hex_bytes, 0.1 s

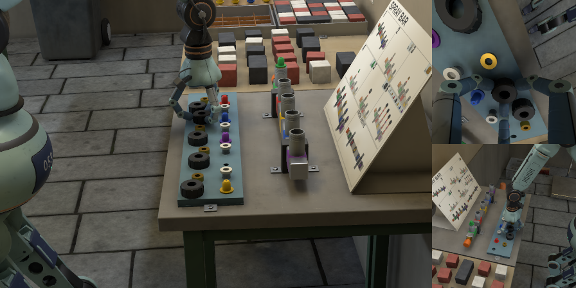R -57 624 1512, 0 100 0, -54 0 84, 39, tips 0 -27 133, 24 14 133, -24 14 133. Base. Camera 647, -2 41 91, 100 4 0

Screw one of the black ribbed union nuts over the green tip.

800800800800800800D7880081A7F57E47EE7EC8217F37EC800800800
